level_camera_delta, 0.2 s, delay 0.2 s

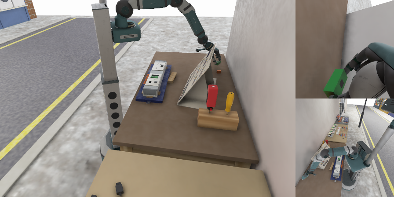R 543 626 1493, 35 86 -36, 72 0 70, 30, tips 15 15 124, 15 76 125, 6 44 68. Base. Camera 688, -2 54 84, 100 3 0

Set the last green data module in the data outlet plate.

R471460495500500500485t500505500i500496499m500500500 B500500500
